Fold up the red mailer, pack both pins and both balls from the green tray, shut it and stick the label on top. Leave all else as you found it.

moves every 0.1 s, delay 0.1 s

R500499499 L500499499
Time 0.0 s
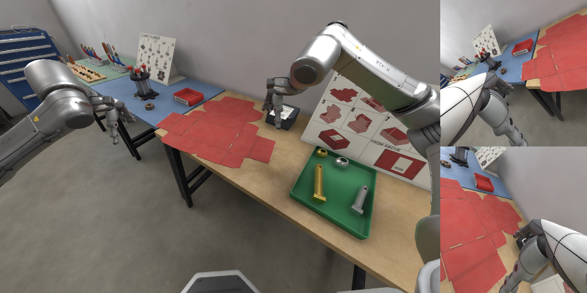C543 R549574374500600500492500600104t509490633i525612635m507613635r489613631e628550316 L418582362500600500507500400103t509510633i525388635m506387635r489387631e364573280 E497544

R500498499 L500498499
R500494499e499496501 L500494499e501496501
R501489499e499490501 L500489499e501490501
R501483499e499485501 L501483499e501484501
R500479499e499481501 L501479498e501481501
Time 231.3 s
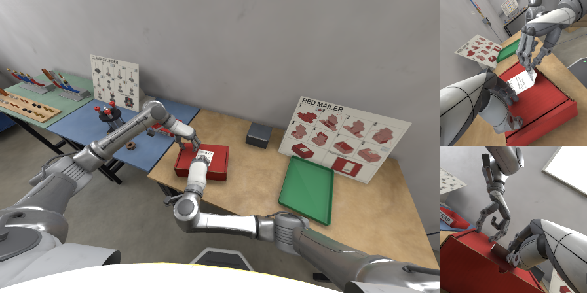C549 R483638345511571570511429570000t518545634i525557636m507557634r489543569e561634279 L466641370502600500400502509034t515474634i526424635m507424635r489456572e390599305 E506550

Rt501510497r500500497 Lt499505501
Rt501510497r500500497
Rt501510497r500501497
Rt500510496r500501497
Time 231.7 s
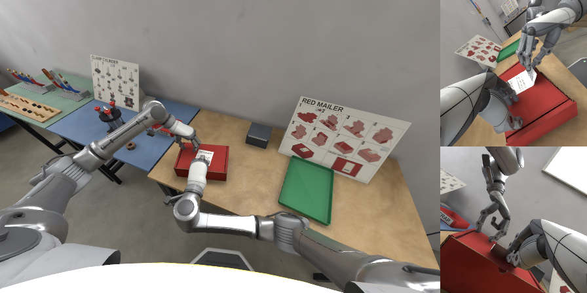C549 R483638345511571570511429570000t518545634i525557636m507557634r489544565e561634279 L466641370502600500400502509034t514474634i526424635m507424635r489456572e390599305 E506550

R501497501t500509496r500501497
R501492502t500509496r500501497
R502487503t500509497 Lt499505500
R502486503t500510497r500501498
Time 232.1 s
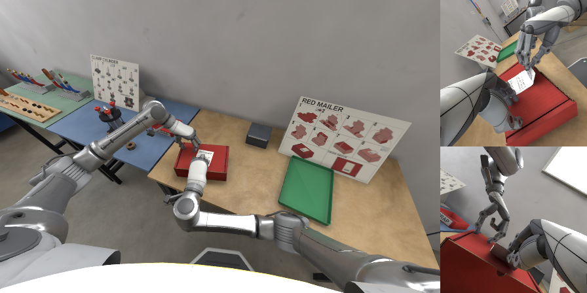C549 R484636346511571570511429570000t518545634i525557636m507555634r489545561e561633280 L466641370502600500400502509034t514474634i526424635m507424635r489456572e390599305 E506550

R502486504t500509497r500502499
R502486505501500500500t500509497
R503485506502499500500t500509497r500501500e502494510
R503485507t500509497e503494511
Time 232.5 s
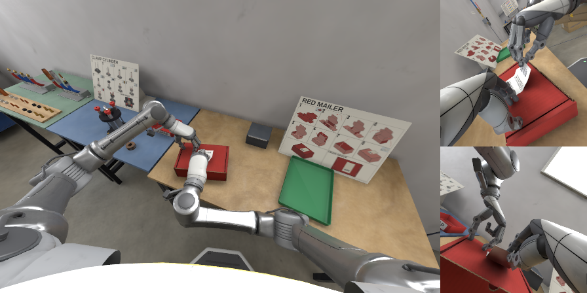C549 R484630348511570571510429569000t518546634i525556635m507556634r489547560e561632282 L466641370502600500400502509034t515474634i526424635m507424635r489456572e390599305 E506550

R503485507502500500500t499505499i499496499m499500500e501494510
R503486506t499505499
R502486506506500499500t499505498
R502488505513500498500t499505498m500499499
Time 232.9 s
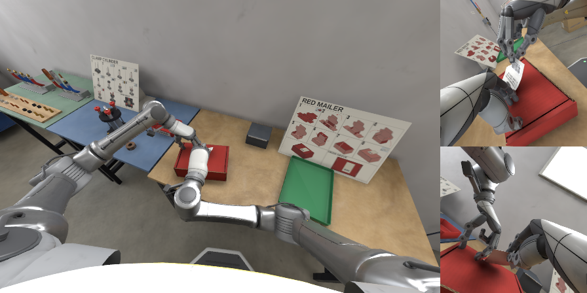C549 R485624351511567573510426566000t518545634i525556636m506556634r489547560e561630286 L466641370502600500400502509034t514474634i526424635m507424635r489456572e390599305 E506550

R501491503513500498500t499505498 Lt499505501
R501496501507500499500t499505498
R501498500t499505498
Rt499505498m500499500
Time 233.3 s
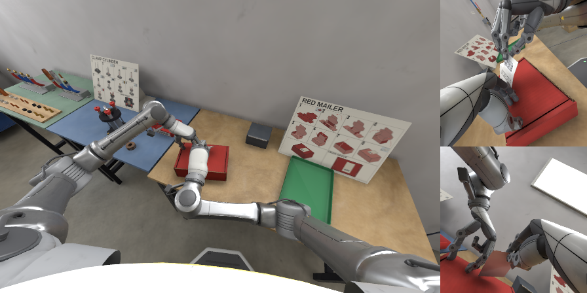C549 R485621353512558581509418557000t518545634i525556636m506556634r489547560e562629287 L466641370502600500400502509034t514474634i526424635m507424635r489456572e390599305 E506550

Rt498505498i500497498
R501498500503499499500t498505498 L500497499
R500494500507499499500t498505498 L500487499
R497494504510498499500t498505499 L495480501500501500500t500501501
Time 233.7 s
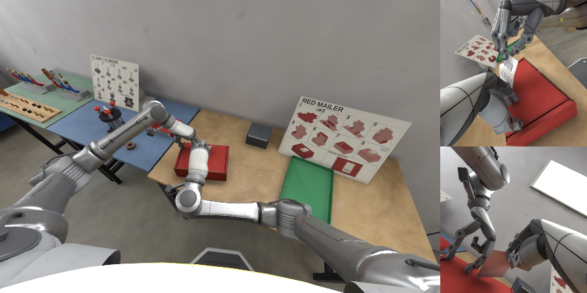C549 R485620353512554583507416553000t518545633i526556635m506556634r489547560e563628288 L466640370502600500400502509038t514479635i526424635m507424635r489456572e390598305 E506550

R491497510510497499500t498504499 L485480504t501497500
R489502513509497499500t498504499e496491513 L479485505t501496499
R490506511507497499500t498504498 L481490506
R495510505505498499500t498504498m500498499 L487493504
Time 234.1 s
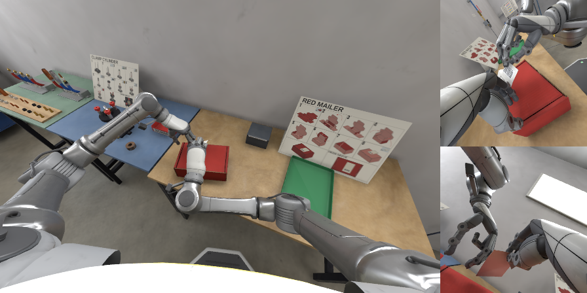C549 R481621358509542590504409542000t518546634i526556635m506556634r489547560e562625292 L458633372502600500401502510035t514475634i526424635m507424635r489456572e387593305 E506550

R501513496t498504498 L495496501t500499500
R506516489t498504499 L501498499
R508517486t497505499 L505499498
R508517486t497505499 L513499497
